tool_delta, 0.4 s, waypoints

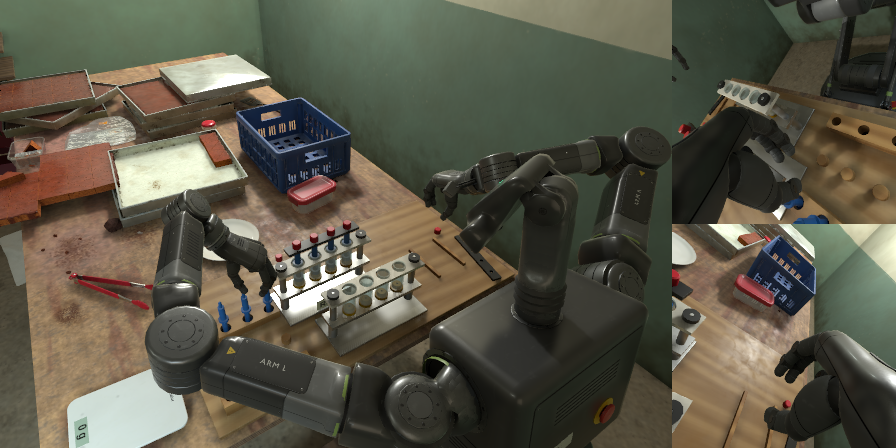R 254 629 856, -8 99 15, -47 -17 87, 35, tips 15 21 125, 23 72 125, 6 72 125, -10 40 66, -21 39 60. L -176 691 644, 3 100 0, -100 3 2, 25, tips 15 -27 125, 24 -67 125, 6 -67 125, -10 -40 66, -22 -39 60. Base. Camera 886, 0 62 78, 100 -1 0

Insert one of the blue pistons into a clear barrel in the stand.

R457520491491511451501t500500500i500500500m501501500r500500500l500500500 L508586524502498450499t500500500i500501500m500500500r500500499l500500500 B500500500
